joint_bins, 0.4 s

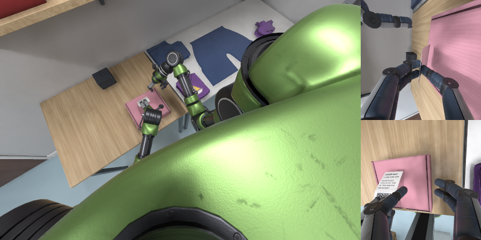R joints 7 7 112 58 -105 103, 518 -152 961, 17 24 -96, 0 -97 -24, 55, tips 0 -36 145, 12 36 147, -12 35 147. L joints -49 -6 117 -19 -94 44, 475 -31 948, 91 -1 -42, -42 0 -91, 0, tips 0 5 145, 12 -7 146, -12 -7 146. Torso joints 653. Base. Camera 76 -30 1629, 26 -18 -95, -56 -83 0

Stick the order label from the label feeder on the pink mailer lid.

128 128 127 128 129 128 99 128 131 128 128 125 128 128 125 128 127 128 128 128 128 129 0 128 128 128 128 128 128 128 128 128 128 128 128 128
